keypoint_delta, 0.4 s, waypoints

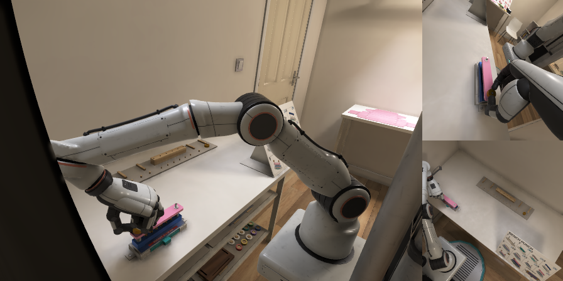R -168 526 533, 0 100 1, 94 0 35, 9, tips 23 44 154, 25 86 157, 9 64 89, -14 61 80, -31 60 72. Base. Camera 1406, 3 41 91, 100 -7 0

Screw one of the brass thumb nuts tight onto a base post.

R498502502508500511492500481t502511496i502489495m500500500r500500500l501500500 B500500500
